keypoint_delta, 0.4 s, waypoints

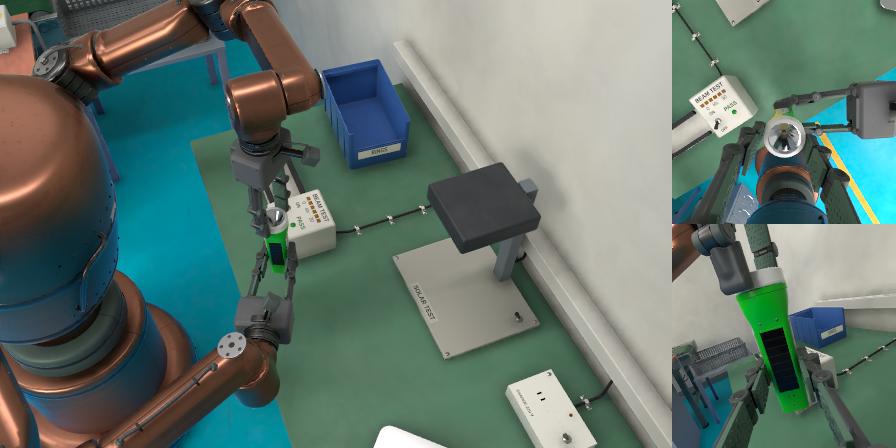R -138 1036 733, 10 7 99, 100 0 -10, 35. L -139 925 738, 0 100 0, -46 0 -89, 53. Camera 1950, -2 79 61, 100 3 0

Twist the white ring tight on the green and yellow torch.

R501500500533500496463500503 L500500500485500476514500523
